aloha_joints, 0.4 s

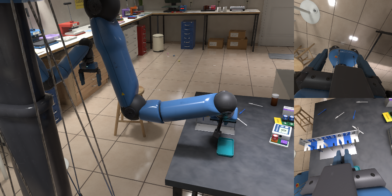R joints 92 7 98 46 -98 -78, 221 -627 68, 71 -6 -70, -9 -100 0, 13. L joints -15 19 95 0 -115 15, 523 96 82, 0 0 -100, 0 -100 0, 94. Torso joints 671. Base. Camera -682 -539 581, 88 22 -42, 23 -97 -4
[-0.264, 0.339, 1.666, 0.000, -2.005, 0.264, 1.00, 1.612, 0.123, 1.706, 0.800, -1.718, -1.353, 0.13, 0.671, 0.000, 0.000, 0.000]

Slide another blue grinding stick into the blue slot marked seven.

[-0.263, 0.340, 1.665, 0.000, -2.005, 0.264, 1.00, 1.595, 0.121, 1.708, 0.796, -1.704, -1.342, 0.13, 0.671, 0.000, 0.000, 0.000]
